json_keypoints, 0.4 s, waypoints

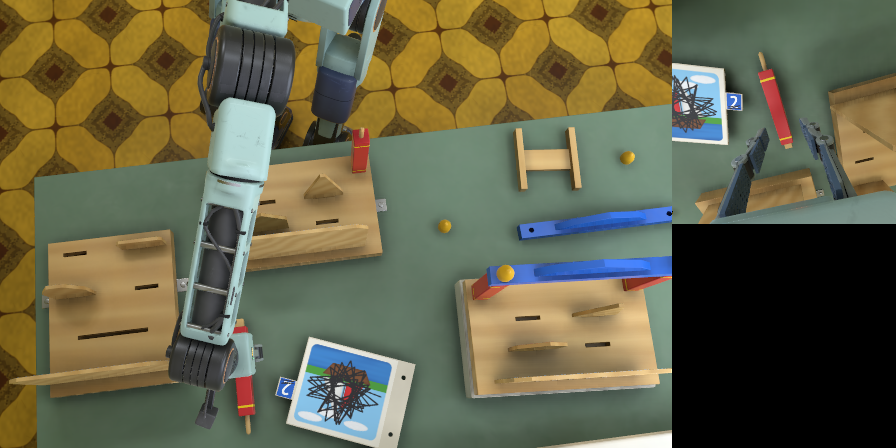R 645 215 79, -6 -4 -100, 52 -85 0, 56. Camera 634 395 1194, -23 -10 -97, -42 91 0
{"arm": {"points": [652.3, 220.7, 198.9, 624.9, 247.8, 79.0, 664.8, 183.0, 79.4]}}

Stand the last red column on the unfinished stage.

{"arm": {"points": [636.0, 218.2, 146.3, 608.5, 245.1, 26.5, 648.9, 180.7, 26.9]}}
